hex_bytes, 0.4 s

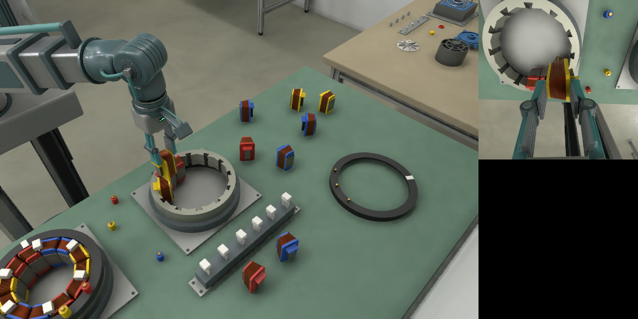R -173 562 555, 0 100 1, -67 0 -75, 29. Base. Camera 767, -1 73 69, 100 1 0

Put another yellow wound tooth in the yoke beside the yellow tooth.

80E83295C7E5807853FDF800800800
